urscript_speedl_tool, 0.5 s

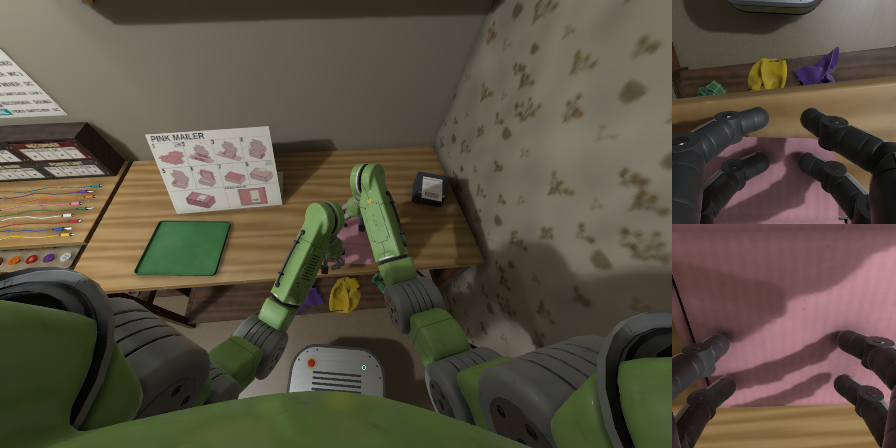R 79 688 458, 0 99 17, -100 -1 5, 76, tips 18 -46 146, 18 46 147, -18 46 146, -18 -46 147. L -27 716 316, 0 100 1, -100 0 5, 22, tips 19 19 146, 18 -19 146, -18 -18 146, -18 19 146. Base. Camera 782, 0 84 54, 100 0 0

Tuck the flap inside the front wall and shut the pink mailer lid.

speedl(in_tool([-0.002, 0.000, -0.002, 0.00, 0.00, 0.00]), a=5) # right
rq_move(101) # right
set_thumb([0.002, 0.000, 0.000]) # right
set_index([0.000, 0.000, 0.000]) # right
set_middle([0.000, 0.000, 0.000]) # right
set_ring([0.000, 0.000, 0.000]) # right
speedl(in_tool([0.072, 0.001, -0.079, 0.00, -0.13, 0.00]), a=5) # left
rq_move(212) # left
set_thumb([0.000, 0.000, 0.000]) # left
set_index([0.000, 0.000, 0.000]) # left
set_middle([0.000, -0.003, 0.000]) # left
set_ring([0.000, 0.000, 0.000]) # left
set_base([0.000, 0.000, 0.000])
